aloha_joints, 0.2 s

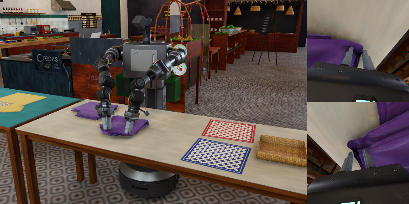R joints 89 -6 -129 39 -41 19 72, 744 -34 41, 32 20 -92, -94 21 -28, 31. L joints 87 -4 -129 26 -45 29 43, 760 107 41, 27 -19 -95, 95 -9 29, 28. Torso joints 715. Base. Camera 2191 688 689, -92 -27 -29, -28 96 0
[1.513, -0.072, -2.248, 0.461, -0.792, 0.508, 0.749, 0.26, 1.556, -0.111, -2.247, 0.673, -0.709, 0.334, 1.253, 0.28, 0.715, 0.000, 0.000, 0.000]

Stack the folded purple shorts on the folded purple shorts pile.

[1.552, 0.014, -2.115, 0.631, -0.762, 0.290, 0.751, 0.32, 1.591, -0.085, -2.218, 0.750, -0.696, 0.197, 1.274, 0.32, 0.715, 0.000, 0.000, 0.000]
